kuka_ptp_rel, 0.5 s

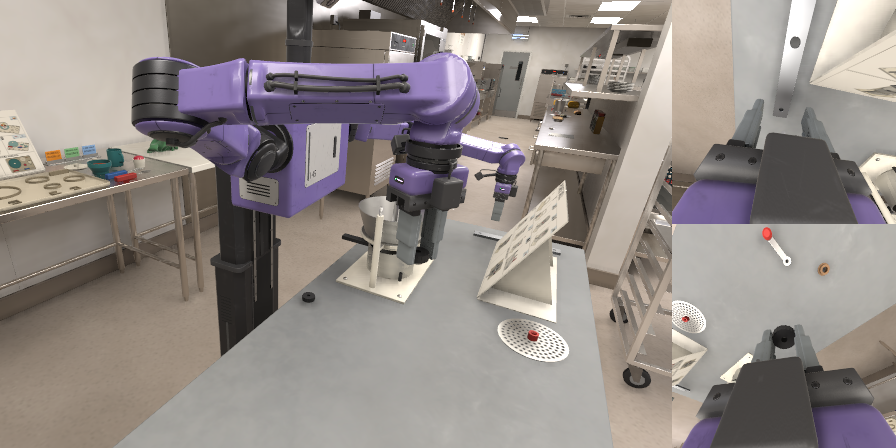R joints 156 65 34 101 77 114 -156, 465 -389 328, 0 1 -100, -61 -80 -1, 31. L joints 79 58 92 50 61 97 140, 569 553 93, 0 0 -100, -5 -100 0, 56. Torso joints 794. Base. Camera 547 -891 567, -36 85 -38, 91 41 6

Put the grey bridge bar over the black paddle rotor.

R: GRIP(20.4)
L: PTP_REL {A1 -6.31, A2 -3.39, A3 1.11, A4 -5.11, A5 3.50, A6 -7.20, A7 1.02}
